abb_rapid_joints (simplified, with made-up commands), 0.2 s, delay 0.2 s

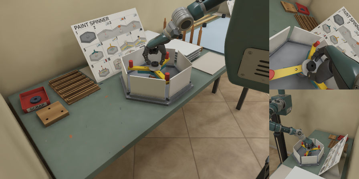R joints 68 82 -102 115 47 -28 37, 447 -296 104, 0 1 -100, 95 32 0, 42, tips 15 18 124, 23 75 126, 7 75 125, -10 40 66, -22 39 59. Torso joints 859. Base. Camera 70 386 529, 47 -64 -60, -82 -56 -5
MoveAbsJ [68.1,81.9,-101.7,114.9,47.2,-28.1,37.4], v10, fine, tool0;
g_MoveTo 41.9;
Set_thumb [15.2,18.0,124.1];
Set_index [23.4,74.5,125.7];
Set_middle [6.5,75.2,125.1];
Set_ring [-9.9,40.1,66.1];
Set_little [-21.7,39.2,59.1];
Set_torso [858.5];
Set_base [0.0,0.0,0.0];

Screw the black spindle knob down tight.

MoveAbsJ [72.7,81.0,-104.9,107.4,91.8,-24.4,-21.7], v150, fine, tool0;
g_MoveTo 42.2;
Set_thumb [15.2,18.1,124.1];
Set_middle [5.7,75.4,125.1];
Set_ring [-9.9,40.1,66.2];
Set_little [-21.7,39.3,59.1];
Set_base [0.1,-0.1,0.0];
